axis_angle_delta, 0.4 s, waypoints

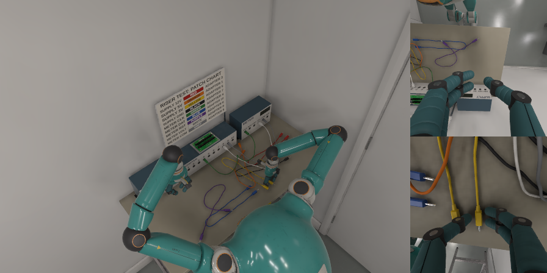R 315 -312 866, -2 -1 -100, 26 -97 0, 22, tips 0 -21 145, 12 19 146, -12 19 147. L 368 189 1222, 5 1 -100, -1 100 1, 16, tips 0 18 146, 12 -16 146, -12 -16 146. Base. Camera -308 472 2305, 57 -37 -74, -61 -79 -8

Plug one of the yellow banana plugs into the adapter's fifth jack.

right position: 0.0 0.0 -0.3; rotation: 0.00 0.05 1.00 0.9; gripper: 1.6; thumb: 0.0 0.5 -0.1; index: 0.0 -0.3 -0.1; middle: 0.0 -0.4 -0.1
left position: 0.1 0.0 0.0; rotation: -0.09 -0.97 -0.24 0.1; thumb: 0.0 0.0 0.0; index: 0.0 0.0 0.0; middle: 0.0 0.0 0.0
base: 0.0 0.0 0.0
